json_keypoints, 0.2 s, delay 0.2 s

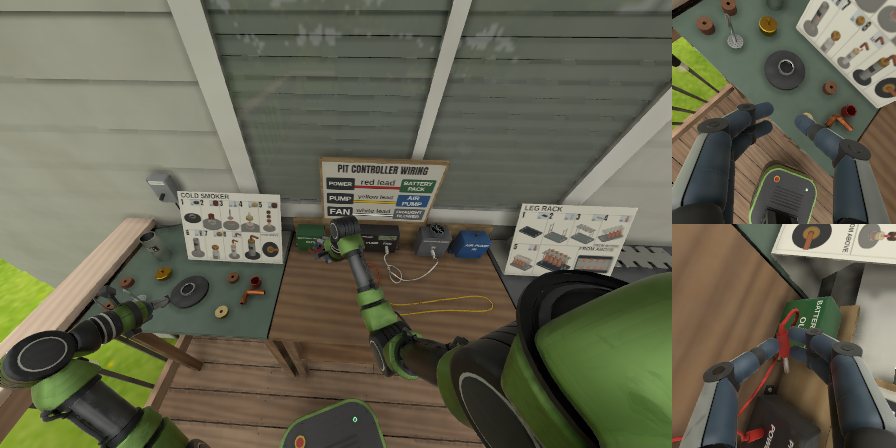R 649 -124 112, 65 34 -68, 68 16 72, 9, tips 0 -13 144, 12 13 146, -12 13 146. L 498 369 231, 57 8 -82, 30 -95 12, 23, tips 0 20 145, 12 -20 147, -12 -20 147. Base. Head -17 46. Camera 111 -23 824, 66 -21 -72, -30 -95 0
{"right": {"points": [572.0, -165.2, 194.4, 639.6, -126.4, 102.0, 659.2, -121.9, 122.7], "thumb": [0.0, -13.4, 143.8], "index": [11.5, 12.5, 145.9], "middle": [-11.5, 12.5, 145.8]}, "left": {"points": [429.0, 359.2, 328.7, 504.3, 348.7, 233.4, 491.1, 389.5, 228.3], "thumb": [0.0, 20.4, 145.1], "index": [11.5, -19.8, 146.6], "middle": [-11.5, -19.8, 146.6]}, "base": [0.0, 0.0, 0.000], "head": [-0.302, 0.801]}

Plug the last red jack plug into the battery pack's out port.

{"right": {"points": [600.7, -149.2, 192.7, 655.8, -100.2, 97.5, 667.3, -91.0, 111.0], "thumb": [0.0, -8.0, 141.8], "index": [11.5, 7.5, 144.0], "middle": [-11.5, 7.5, 143.9]}, "left": {"points": [429.0, 359.1, 328.8, 504.3, 348.5, 233.4, 491.2, 389.4, 228.3], "thumb": [0.0, 20.7, 145.2], "index": [11.5, -20.0, 146.1], "middle": [-11.5, -20.0, 146.1]}, "base": [0.1, 0.0, 0.000]}
